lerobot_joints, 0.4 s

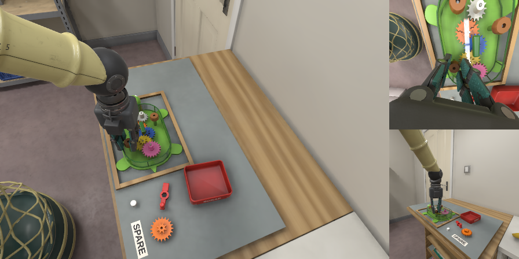R joints 154 7 8 109 -15 -46 136, 695 -201 79, 1 0 -100, 85 -52 1, 23. Torso joints 462. Camera 668 -559 594, 32 49 -81, 88 -48 6
{"j1.pos": 153.8, "j2.pos": 7.4, "j3.pos": 8.4, "j4.pos": 109.4, "j5.pos": -14.9, "j6.pos": -45.8, "j7.pos": 136.1, "grip.pos": 20, "t1.pos": 461.7}

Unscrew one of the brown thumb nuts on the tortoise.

{"j1.pos": 151.3, "j2.pos": 18.1, "j3.pos": 17.4, "j4.pos": 109.5, "j5.pos": -31.5, "j6.pos": -50.3, "j7.pos": 102.1, "grip.pos": 0, "t1.pos": 462.0}
